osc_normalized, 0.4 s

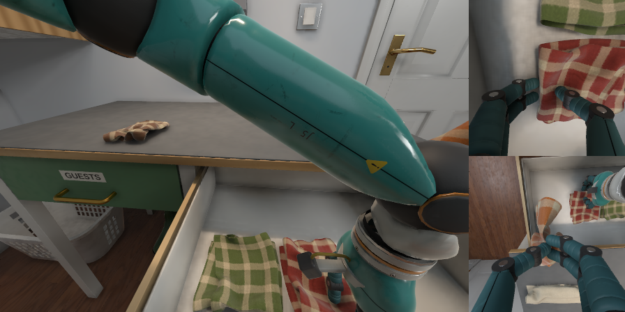R 395 -310 313, 0 0 -100, 1 100 0, 0, tips 0 -3 141, 12 7 145, -12 7 144. L 313 -139 22, 1 0 -100, 100 0 1, 22, tips 0 21 145, 12 -19 146, -12 -19 147. Base. Head 5 28. Camera 190 8 340, 88 8 -47, 9 -100 0

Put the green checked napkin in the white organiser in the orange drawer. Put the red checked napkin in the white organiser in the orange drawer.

[0.000, 0.000, 0.000, 0.000, 0.000, 0.000, 1.00, 0.000, 0.000, 0.000, 0.000, 0.000, 0.000, 0.000, 0.000, 0.000, -0.030, 0.001, 0.005, 0.012, 0.022, 0.000, 0.42, 0.000, 0.035, -0.002, 0.000, -0.041, -0.001, 0.000, -0.037, -0.001, 0.000, 0.000, 0.000, 0.000, 0.000]
